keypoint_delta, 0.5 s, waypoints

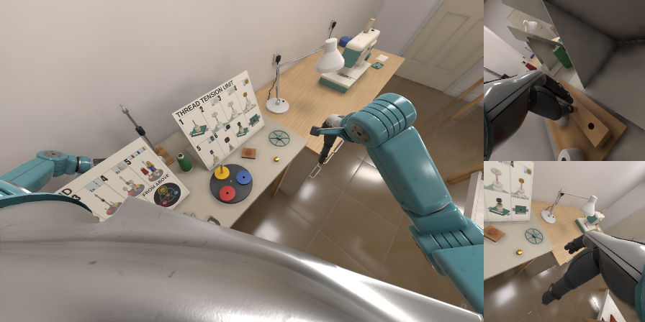R 247 389 308, 0 100 0, 30 0 95, 96, tips 15 -12 123, 21 106 124, 4 106 125. L -493 621 324, 10 99 6, -84 12 -52, 1, tips 15 -39 124, 24 -55 125, 6 -55 125. Base. Head 17 58. Camera 1532, 0 84 54, 100 0 0

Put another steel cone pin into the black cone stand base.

R500500500 L499477500504500502496501497t500496499i499504499m500503499 B500500500
